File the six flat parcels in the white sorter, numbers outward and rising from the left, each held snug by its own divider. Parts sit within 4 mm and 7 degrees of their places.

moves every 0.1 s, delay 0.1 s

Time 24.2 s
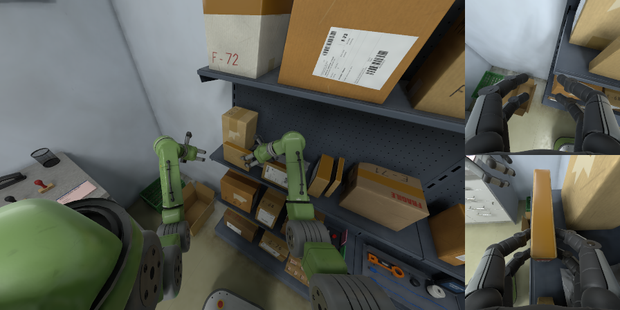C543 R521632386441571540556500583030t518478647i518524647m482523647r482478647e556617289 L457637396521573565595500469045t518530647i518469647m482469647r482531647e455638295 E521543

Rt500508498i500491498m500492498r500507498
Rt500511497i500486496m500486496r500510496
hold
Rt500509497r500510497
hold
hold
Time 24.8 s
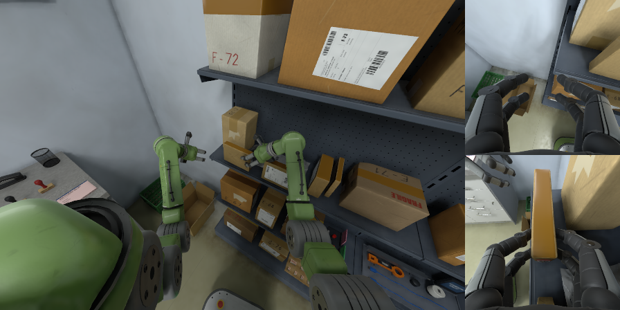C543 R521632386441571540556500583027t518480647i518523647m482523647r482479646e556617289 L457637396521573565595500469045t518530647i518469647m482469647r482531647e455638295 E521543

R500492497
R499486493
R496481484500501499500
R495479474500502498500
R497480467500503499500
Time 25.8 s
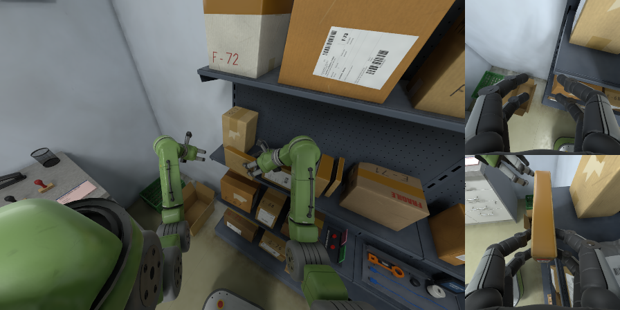C543 R524623360446572544562498579027t518480647i518523647m482522646r482479646e556629275 L457636396521573565595500469045t518530647i518469647m482469647r482531647e455637295 E521543

R527512460
R524512464500501501500
R518509473500501501500
R512506482
R507503490
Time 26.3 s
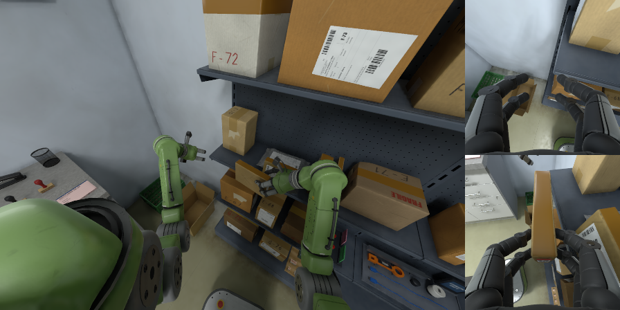C543 R535628344446571545564499577027t518480647i518523647m482522646r482479646e560637262 L457636397521573565595500469045t518530647i518469647m482469647r482531647e455637296 E521543

hold
hold
hold
hold
B498496499
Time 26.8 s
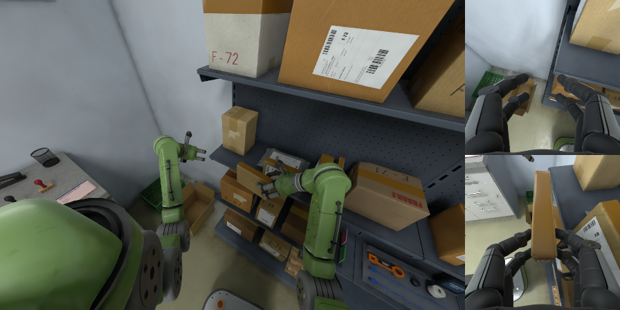C543 R536629344446571545564500577027t518480647i518523647m482522646r482479646e561638261 L457636397521573565595500469045t518530647i518469647m482469647r482531647e455637295 E521543

B495488496
B491478494
B487469491
B484461489
B481454486
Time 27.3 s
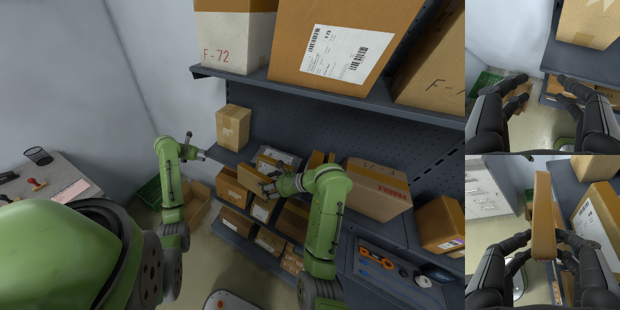C543 R537629343446572545564500577027t518480647i518523647m482522646r482479646e562638260 L458636396522573565595499469045t518530647i518469647m482469647r482531647e457637294 E521543

B478449485
R499499499500500501500 B476444484
B475440483
B473438481
B472436481
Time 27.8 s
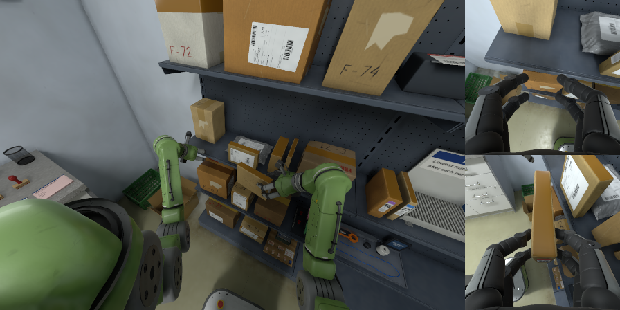C543 R536629344446571545564500577027t518480647i518523647m482522646r482479646e558638264 L457636396521573565595500469045t518530647i518469647m482469647r482531647e452637297 E521543

B473436481
B474437481
B474440482
B475444483
B478449485
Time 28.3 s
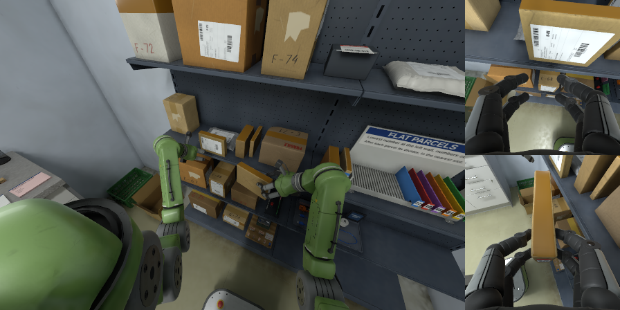C543 R535629344446571545564500577027t518480647i518523647m482522646r482479646e560638262 L457636397521573565595500469045t518530647i518469647m482469647r482531647e454637296 E521543

B481455487
B484462489
B488470491
B491478493
B495487496
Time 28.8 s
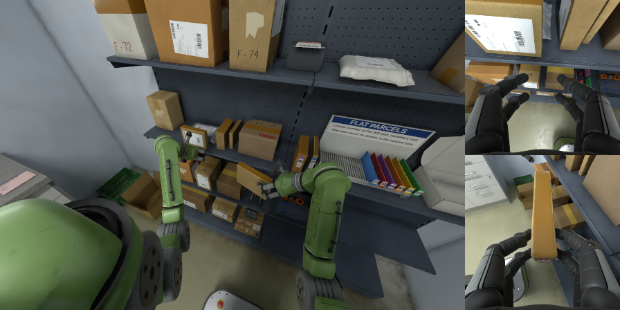C543 R535629345445571545564500577027t518480647i518523647m482522646r482479646e559638262 L457636397521573565595500469045t518530647i518469647m482469647r482531647e454637297 E521543

hold
hold
B500500500
E488498
E462493
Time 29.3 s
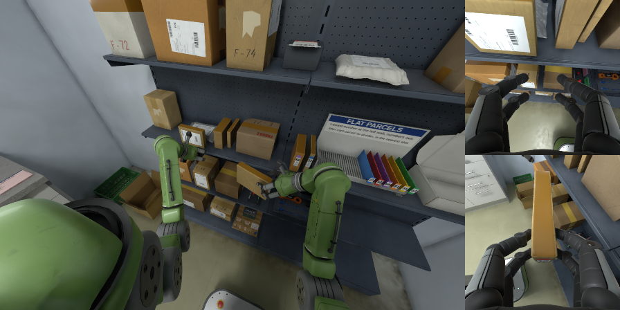C543 R535629344446571544563500578027t518480647i518523647m482522646r482479646e561638261 L456637396521573565595499470045t518530647i518469647m482469647r482531647e455637294 E520543

E428487
E401482
E391480
E402482
E431488
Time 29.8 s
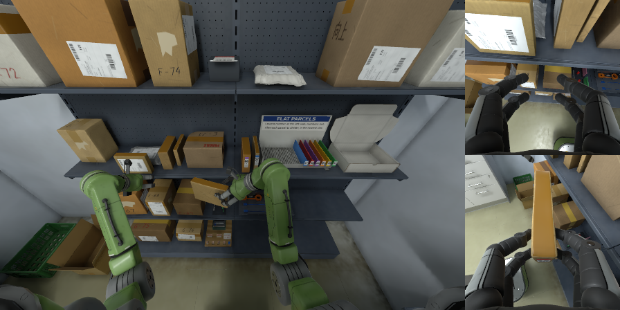C538 R480630345431571515522500598027t518480647i518523647m482522646r482479646e540639283 L386638356489573567599500516045t518530647i518469647m482469647r482531647e430639265 E494538

hold
hold
hold
hold
hold
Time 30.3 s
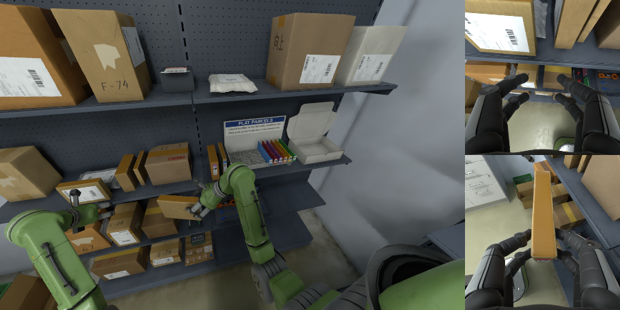C537 R465631340430571506509500600027t518480647i518523647m482522646r482479646e533640287 L371638339481573565596500529045t518530647i518469647m482469647r482531647e426639255 E486537

hold
R508492505500504501500
R516484511501508502500
R524476517501512504500
R530470522501516505500
R533466525502518505500
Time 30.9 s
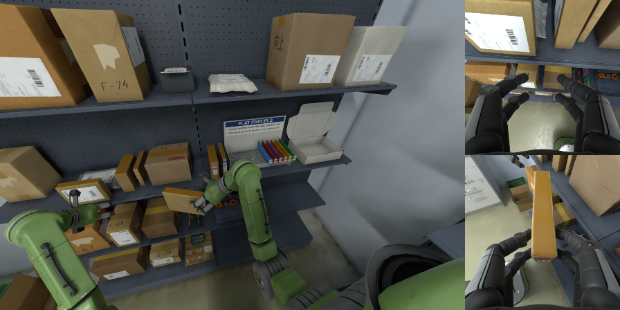C537 R472623347429569516522500598027t518480647i518523647m482522646r482479646e536638290 L371638339481573565596500529045t518530647i518469647m482469647r482531647e426639255 E486537

R534466527503518504500
R535468528503519503500
R534471529502519503500
R534474530502519503500
R533478532502519502500
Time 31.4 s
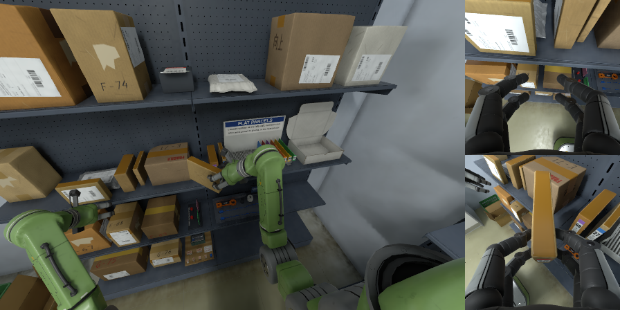C537 R490607363435563542554499584027t518480647i518523647m482522646r482479646e540632297 L371638339481573565596500529045t518530647i518469647m482469647r482531647e426639255 E486537

R533483533502520501500e504493517 Le500499501
R532487534502520500500
R531493534501520499500
R528500535500520498500
R523510535499519497500
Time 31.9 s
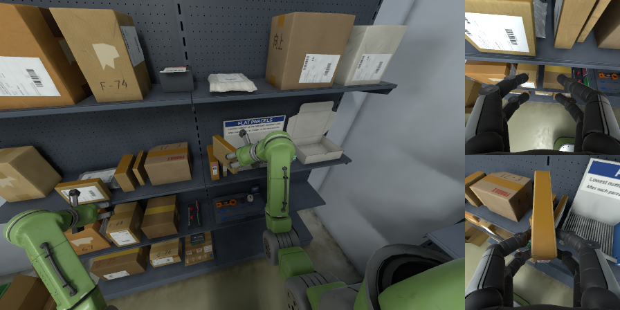C537 R508600385457563565582498557027t518480647i518523647m482522646r482479646e541627305 L371638339481573565596500529045t518530647i518469647m482469647r482531647e426639255 E486537

R519518534498518497500
R511525532496517497500t500508498i500487496
R503529530494514497500
R493531526493510497500
R486531522493507498500
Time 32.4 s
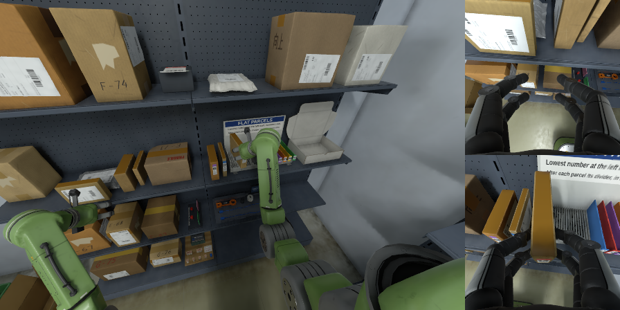C537 R513614403479571567594498533027t518480647i518523647m482522646r482479646e537625309 L371638339481573565596500529045t518530647i518469647m482469647r482531647e426639255 E486537

R486525516494504499500
R489517509496502500500
R494509503498501500500
hold
hold
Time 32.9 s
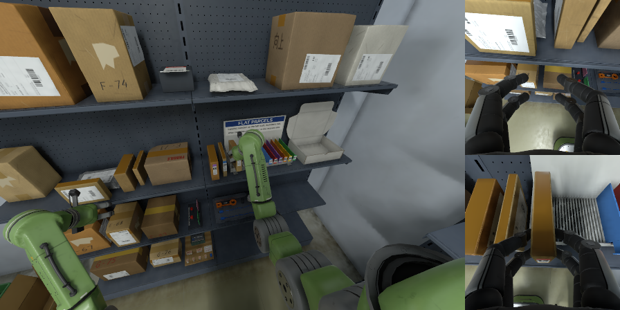C537 R509623408483576562596499528027t518480647i518523647m482522646r482479646e535624311 L371638339481573565596500529045t518530647i518469647m482469647r482531647e426639254 E486537

hold
R500499499
hold
R500499499
R500499499
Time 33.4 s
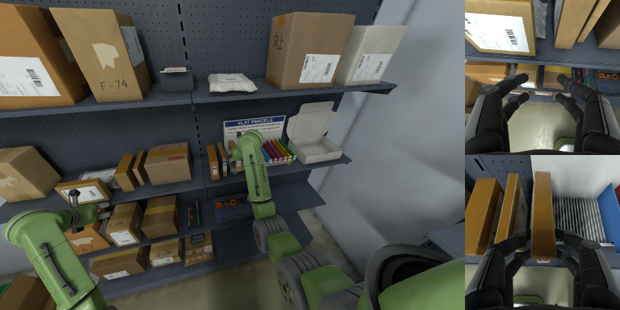C537 R509623408483576562596499528027t518480647i518523647m482522646r482479646e534624311 L371638339481573565596500529045t518530647i518469647m482469647r482531647e426639254 E486537

hold
hold
hold
R497501499
R494504499
R495506500499501499500
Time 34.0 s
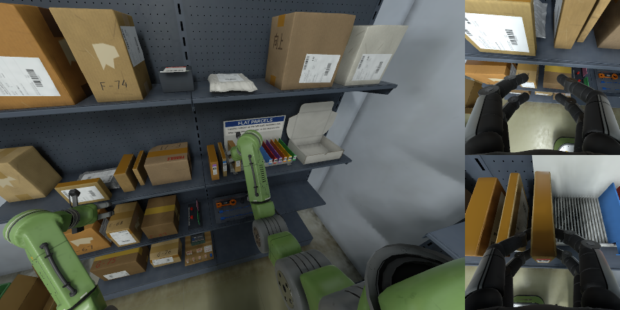C537 R507624408483576562596499528027t518480647i518523647m482522646r482479646e533624311 L371638339481573565596500529045t518530647i518469647m482469647r482531647e426639255 E486537

R498505501498501499500
R500504502497500500500
R500505502497500500500t500506498i500491497m500491497r500508497
R501504501498500499500t500502499i500497499m500497499r500503499
Rt500499500i500501500m500501500r500499500
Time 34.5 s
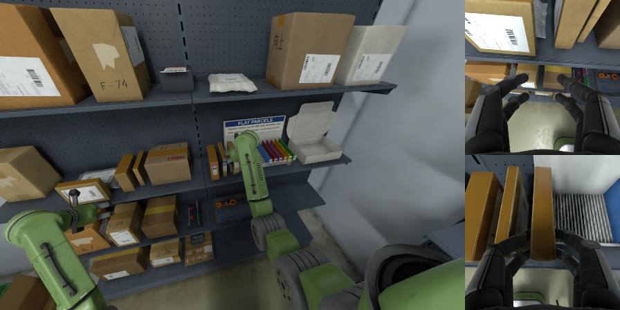C537 R506626410484579559596498528027t518480647i518523646m482522646r482479646e533622312 L371638339481573566596500529045t518530647i518469647m482469647r482531647e426639255 E486537

Rt500498500i500501500m500501500r500499500
Rt500498500i500502500m500502500r500498500
Rt500498500i500502500m500502500r500498500
Rt500493500i500505500m500505500r500495500
Rt500494500r500496500
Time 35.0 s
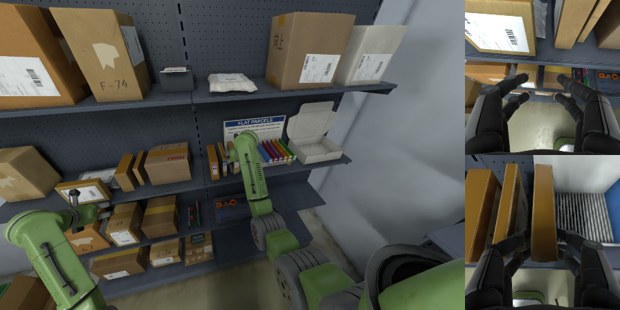C537 R506627409485579559596498528036t518475647i518527646m482526647r482475647e533622312 L371638339481573565596500529045t518530647i518469647m482469647r482531647e426639254 E486537

Ri500502500m500502500
Rt500499499i500499500
hold
Rt500501500
hold
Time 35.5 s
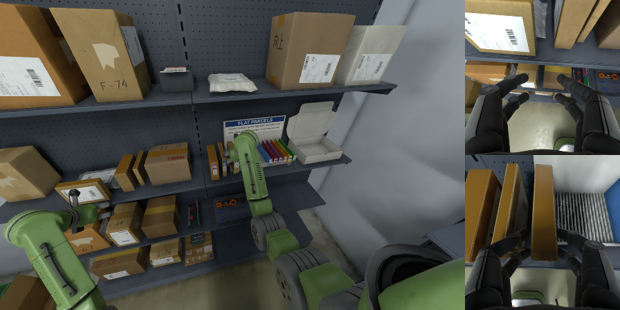C537 R506627409484579559596498528040t518472647i518528646m482528647r482473647e533622312 L371638339481573565596500529045t518530647i518469647m482469647r482531647e426639255 E486537

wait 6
R502499498
hold
hold
hold
R501500497503500501500
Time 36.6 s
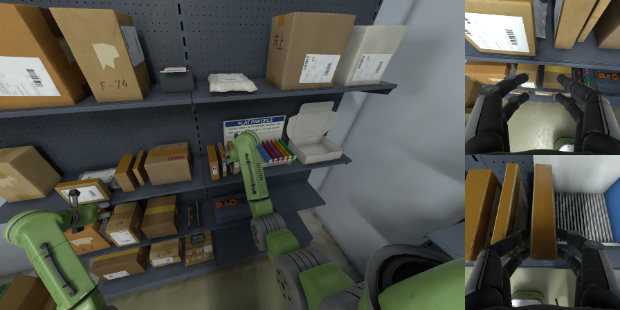C537 R506627409484579559596498528040t518472647i518528646m482528647r482473647e533622312 L371638339481573565596500529045t518530647i518469647m482469647r482531647e426639255 E486537

R502500495507500503500
R503500491512500504500
R504500489515500504500
R505500488517500505500
R505500488518500506500
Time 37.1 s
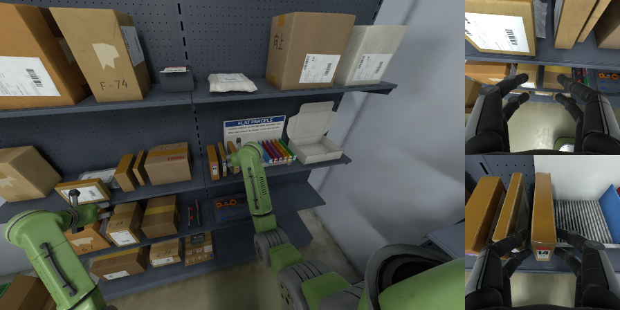C537 R507626405479561577596499528040t518472647i518528646m482528647r482472647e536634300 L371638339481573565596500529045t518530647i518469647m482469647r482531647e426639255 E486537

R504500488518500505500
R504501489518500505500
R504501489518500505500
R504501489518500506500
R504501489518500505500
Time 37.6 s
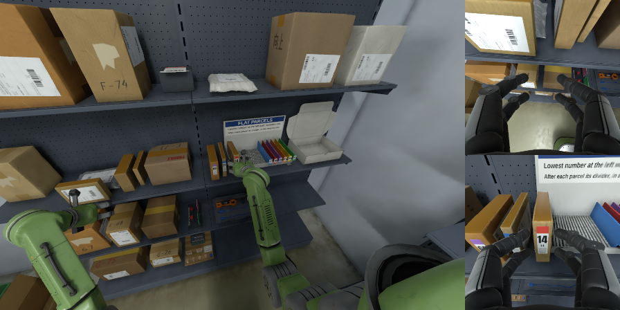C537 R509626401474534590596500527040t518472647i518528646m482528647r482472647e542646281 L371638339481573565596500529045t518530647i518469647m482469647r482531647e426639255 E486537

R505501490517500505500
R505501492513499504500
R506501496510497503500
R509501502508492503500
R513503505507488503500
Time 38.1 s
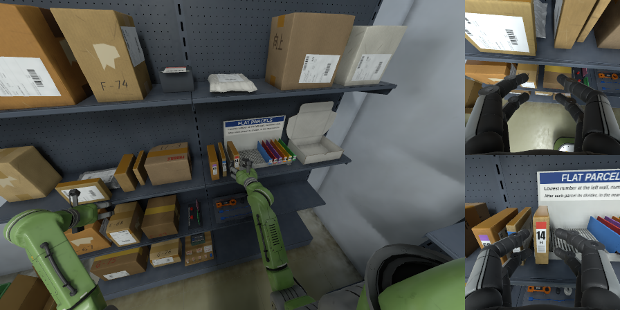C537 R511626398467511594594500533039t518472647i518528646m482528647r482472647e546650270 L371638339481573566596500529045t518530647i518469647m482469647r482531647e426639255 E486537

R515501506507488503500
R514500506507489503500
R510500505505491502500
R505499505503494501500
R500498510502497501500
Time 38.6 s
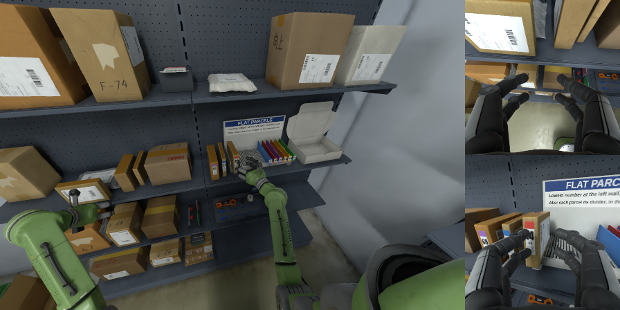C537 R516626402451501587587500549039t518472647i518528646m482528647r482472647e549649273 L370638339481573565596500529045t518530647i518469647m482469647r482531647e426639255 E486537

R497499516
R495499520
R494500521
R494500519
R494500516
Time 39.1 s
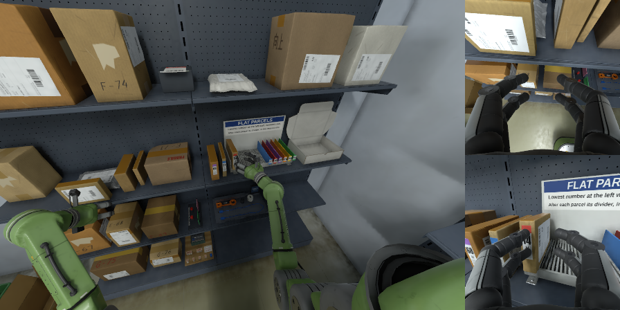C537 R514626412450500587587500550039t518472647i518528646m482528647r482472646e548646283 L371638339481573565596500529045t518530647i518469647m482469647r482531647e426639255 E486537

R494499513
R495499511
R498502506
R499505504
R499506504r500500501
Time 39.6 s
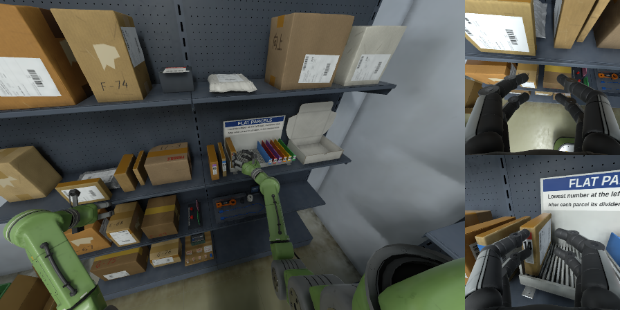C537 R511627417450500586586500550039t518472647i518528646m482528647r482472646e547645288 L370638340481573566596500529045t518530647i518469647m482469647r482531647e426639256 E486537

hold
hold
hold
Rr500501502
R499501504r500502502
hold
